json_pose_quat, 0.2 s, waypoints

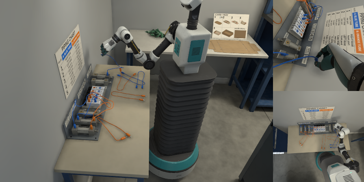R 555 -253 1106, 52 -40 -76, 61 79 0, 1, tips 14 35 124, 19 58 125, 7 45 63, -10 43 56, -22 42 51. Base. Camera 615 1191 1864, -17 -77 -61, -98 21 2
{"arm": {"position": [0.555, -0.253, 1.106], "rotation": [0.330, 0.302, 0.887, -0.112], "gripper": 0.001, "thumb": [0.014, 0.035, 0.124], "index": [0.019, 0.058, 0.125], "middle": [0.007, 0.045, 0.063], "ring": [-0.010, 0.043, 0.056], "little": [-0.022, 0.042, 0.051]}, "base": [0.000, 0.000, 0.000]}

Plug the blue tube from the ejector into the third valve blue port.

{"arm": {"position": [0.561, -0.221, 1.114], "rotation": [0.244, 0.352, 0.897, -0.103], "gripper": 0.000, "thumb": [0.019, 0.059, 0.114], "index": [0.020, 0.035, 0.115], "middle": [0.006, 0.045, 0.063], "ring": [-0.010, 0.043, 0.055], "little": [-0.021, 0.041, 0.051]}}
